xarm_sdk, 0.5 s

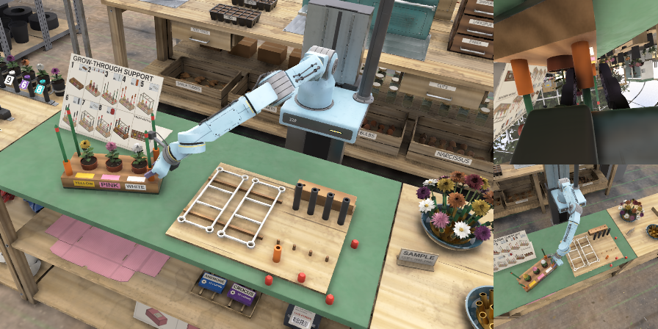R 727 -375 91, 18 -71 -68, 97 25 0, 32. Base. Camera 1701 329 1064, -73 -27 -63, -39 92 5
arm.set_servo_cartesian([727.4, -375.4, 91.5, -180.0, 47.2, 104.5])
arm.set_gripper_position(374)
base.move(0.0, 0.0, 0.0)

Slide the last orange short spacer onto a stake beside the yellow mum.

arm.set_servo_cartesian([714.6, -341.6, 123.8, -180.1, 46.0, 104.0])
arm.set_gripper_position(445)
base.move(0.1, -0.1, 0.0)
